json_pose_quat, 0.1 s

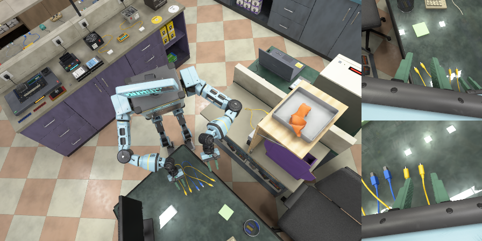R 619 -61 64, 66 10 -74, 15 -99 -1, 34. L 630 183 283, 67 -4 -74, -6 -100 0, 34. Base. Camera 975 64 1677, -47 2 -88, 30 94 -14
{"right": {"position": [0.619, -0.061, 0.064], "rotation": [0.030, -0.931, -0.068, -0.357], "gripper": 0.034}, "left": {"position": [0.630, 0.183, 0.283], "rotation": [0.010, 0.933, -0.028, 0.360], "gripper": 0.034}, "base": [0.000, 0.000, 0.000]}

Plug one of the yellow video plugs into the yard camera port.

{"right": {"position": [0.621, -0.061, 0.063]}}
